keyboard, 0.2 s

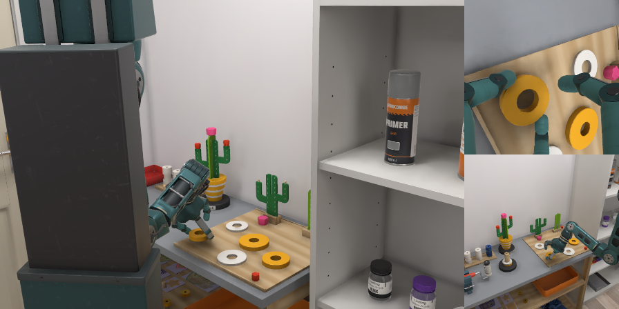R -112 670 1440, 30 81 51, 95 -30 -9, 61, tips 0 -43 153, 27 15 150, -37 21 153. Base. Camera 724, -1 30 95, 100 3 0

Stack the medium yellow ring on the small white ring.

> a9 r35 w18 x15 thumb 0 2 -1 index -3 -2 -1 middle 2 -2 -1
